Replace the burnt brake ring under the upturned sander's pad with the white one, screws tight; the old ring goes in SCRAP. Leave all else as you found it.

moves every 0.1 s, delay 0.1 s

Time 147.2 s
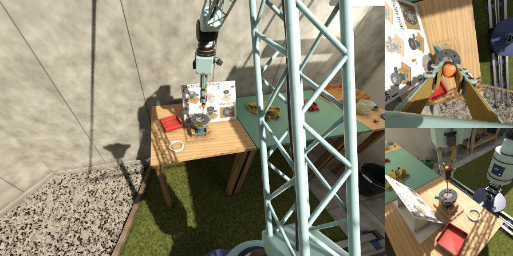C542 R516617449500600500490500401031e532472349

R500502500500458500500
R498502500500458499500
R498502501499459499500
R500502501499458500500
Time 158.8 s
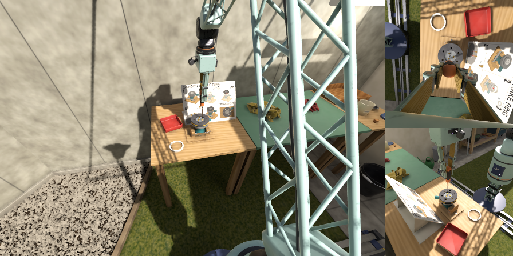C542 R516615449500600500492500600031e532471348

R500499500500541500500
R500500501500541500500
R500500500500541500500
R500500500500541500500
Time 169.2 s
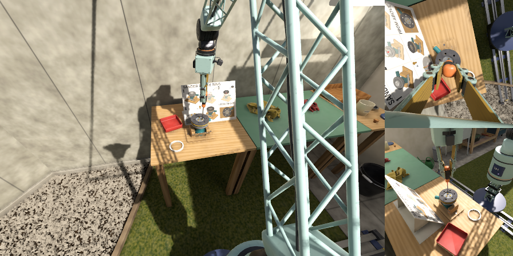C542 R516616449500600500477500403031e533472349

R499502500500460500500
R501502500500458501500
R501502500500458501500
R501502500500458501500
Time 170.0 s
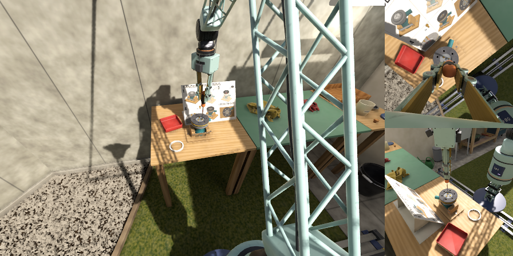C542 R516616449501600500582500443031e532472349

R501502500500458501500
R501502500500458501500
R500502499500458500500
R500502500500459500500
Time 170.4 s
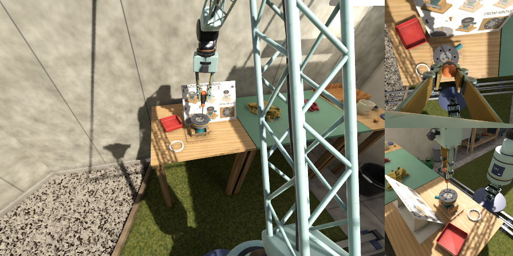C542 R516616449500600500600500502031e532472349

R500502500500459500500
R500502501499458500500
R500502499500458500500
R500502500500459500500
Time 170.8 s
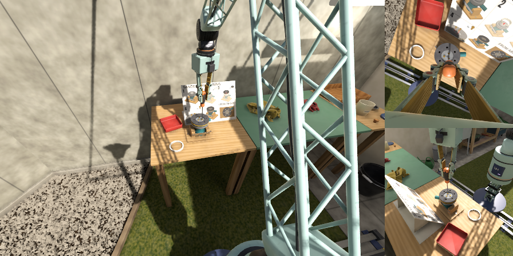C542 R516616450500600500581500559031e533472349

R500502500500459500500
R500502501499458500500
R500502499500458500500
R500502500500466500500
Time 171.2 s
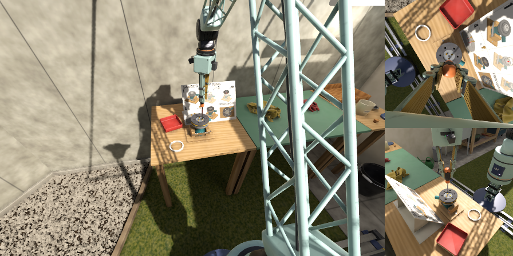C542 R516616450500600500532500595031e532472349

R500502500500483500500
hold
hold
R500496500500500500500
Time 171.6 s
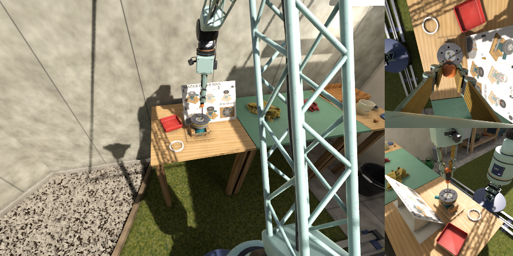C542 R516616450500600500510500600031e532472349

R500491500
R500486499
R501485500499501501500
R504483499496505503500
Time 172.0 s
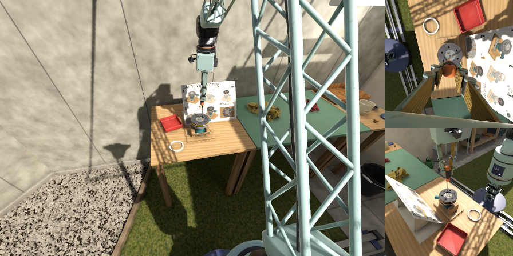C542 R516612449500600500510500600031e533471348

R508481498491510506500
R513485497486517510500
R515492496482522512500
R518498495480524514500
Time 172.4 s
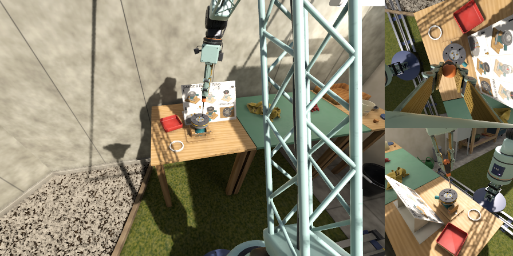C542 R520605448490599488527514595031e538472350

R518499495479525514500
R518500496478525514500
R518502496478525514500
R517502495479525513500
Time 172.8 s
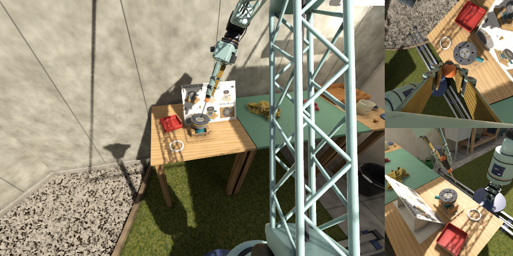C542 R527605446464588469552546572031e551482363

R518503494479526513500
R519505495479526513500
R519507496478526513500
R518508496479525513500
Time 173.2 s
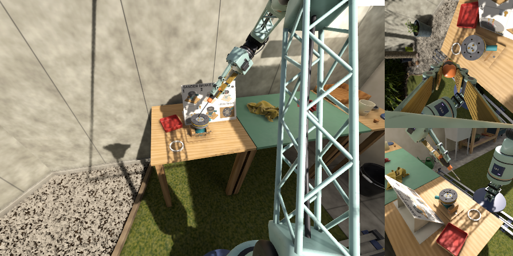C542 R534606444438570464562572532031e567491371

R518511496479525513500
R520512496479526513500
R519513496480526512500
R519514496480525512500
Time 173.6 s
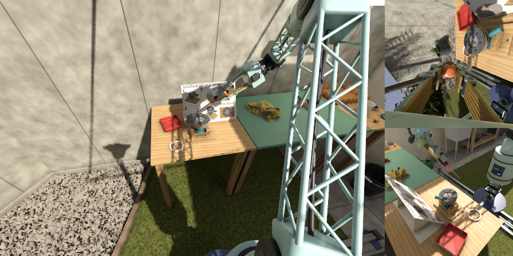C542 R542611442415546474551585486031e584500374

R518516496480525511500
R519518496480525511500
R519519495481525511500
R519522496481525511500
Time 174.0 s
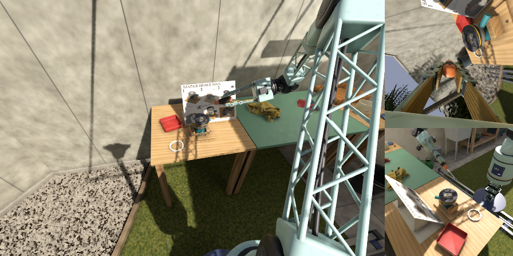C542 R549617441403526498523582447031e599505373

R519524495482525511500
R519523496482524510500
R519525496482524510500
R519528497482524510500
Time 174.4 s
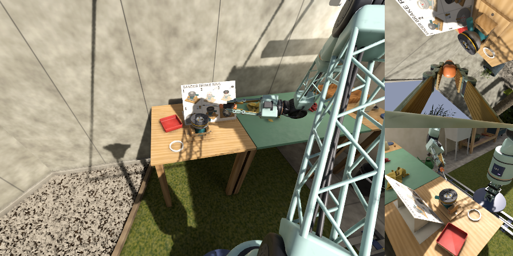C542 R558627439405512529485565426031e612510371

R519531496483525511500
R519534495484526511500
R518535496484527510500
R519536496484527510500
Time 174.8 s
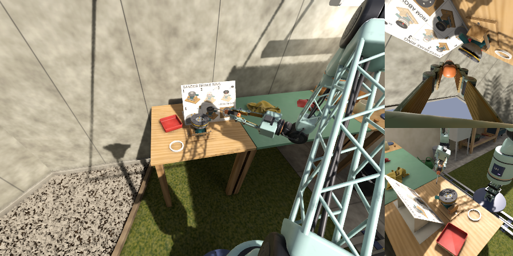C542 R566641438421508561446541426031e622517370

R520538496484527510500
R521540497485527509500
R520542497486527509500
R519544496487528508500
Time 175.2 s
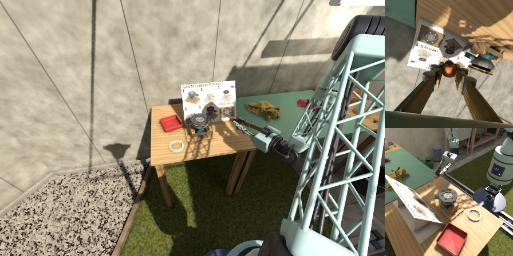C542 R575657436449514585416516448031e625527375

R518545496489528507500
R514542497491523505500
R510539499494516503500
R504532500497509501500
